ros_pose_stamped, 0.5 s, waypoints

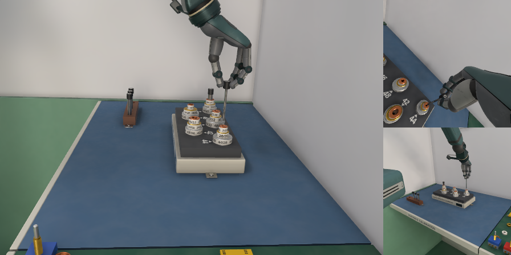R 699 -188 196, 0 0 -100, 95 -30 0, 9, tips 15 32 125, 24 56 125, 6 57 126. Camera 284 -807 356, 45 83 -34, 89 -46 5
pose: {position: {x: 0.6987, y: -0.1877, z: 0.1962}, orientation: {x: 0.808, y: 0.590, z: 0.001, w: 0.000}}
gripper: {position: 0.0090}
thumb: {thumb_x: 0.0152, thumb_y: 0.0323, thumb_z: 0.1248}
index: {index_x: 0.0236, index_y: 0.0561, index_z: 0.1252}
middle: {middle_x: 0.0064, middle_y: 0.0566, middle_z: 0.1256}

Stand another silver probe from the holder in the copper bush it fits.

pose: {position: {x: 0.6998, y: -0.1889, z: 0.1803}, orientation: {x: 0.808, y: 0.590, z: 0.001, w: 0.000}}
gripper: {position: 0.0000}
thumb: {thumb_x: 0.0151, thumb_y: 0.0377, thumb_z: 0.1234}
index: {index_x: 0.0239, index_y: 0.0546, index_z: 0.1250}
middle: {middle_x: 0.0062, middle_y: 0.0527, middle_z: 0.1238}
